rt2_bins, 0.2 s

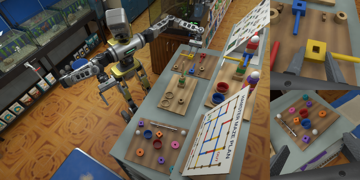R 434 -320 246, 77 0 -64, 0 -100 0, 110. L 306 482 59, 28 -71 -65, -93 -37 0, 39. Base. Camera 1071 -462 1010, -60 27 -75, 55 82 -16

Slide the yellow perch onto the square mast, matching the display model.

0 128 128 128 128 128 128 0 140 109 151 128 128 130 188 128 128 128
